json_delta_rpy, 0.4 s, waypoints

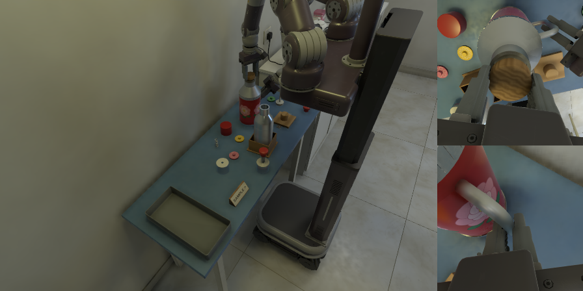R 396 -174 99, 51 50 -70, 70 -71 0, 11. L 395 -77 288, 0 -1 -100, -46 -89 1, 46. Base. Camera -188 934 982, 45 -55 -71, -82 -57 -8

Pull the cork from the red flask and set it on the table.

{"right": {"position": {"x": -0.2, "y": -1.2, "z": -2.0}, "rotation": {"roll": -1.0, "pitch": 0.0, "yaw": 0.0}, "grip": 0.00}, "left": {"position": {"x": -1.9, "y": -0.3, "z": 41.5}, "rotation": {"roll": 0.1, "pitch": -0.2, "yaw": 0.0}, "grip": 0.39}, "base": {"forward": 0.1, "left": 0.0, "turn_left": 0.0}}
